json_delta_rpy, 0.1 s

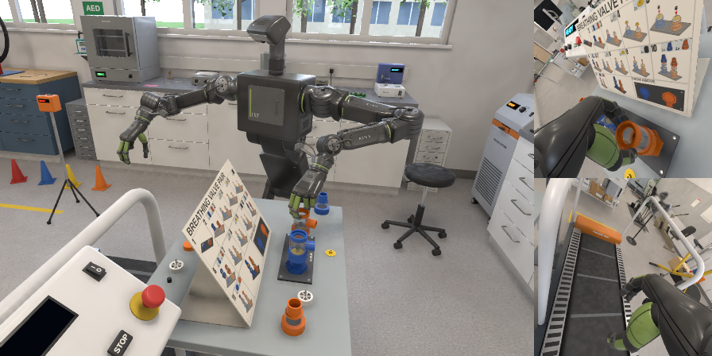R 454 -363 181, 1 3 -100, 99 -15 1, 64, tips 15 7 124, 24 86 126, 6 86 125, -10 41 66, -22 39 59. L 408 316 135, -3 2 -100, -98 21 3, 42, tips 15 -17 124, 24 -75 125, 5 -73 124, -10 -42 56, -22 -42 51. Base. Camera 1289 674 692, -79 -44 -43, -50 87 3

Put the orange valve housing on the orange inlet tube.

{"right": {"position": {"x": -0.2, "y": 0.4, "z": 0.2}}, "left": {"position": {"x": 0.4, "y": -0.6, "z": 0.4}, "rotation": {"roll": -0.2, "pitch": 0.1, "yaw": -7.7}, "grip": 0.29}}
